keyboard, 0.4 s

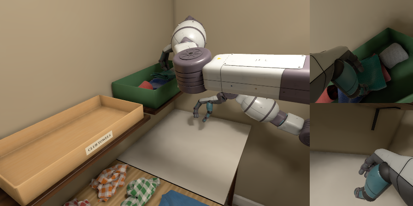R 258 614 1109, -35 92 -17, -60 -8 79, 44, tips 21 26 153, 30 90 155, 5 91 155. L 85 289 1115, -2 100 1, 84 2 -55, 43, tips 21 -27 153, 30 -89 154, 6 -93 154. Base. Camera 1518, -2 41 91, 100 5 0

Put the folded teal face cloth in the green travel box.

R> x1 L> r35 s16 i2 e2 j3 x1 middle 0 1 0
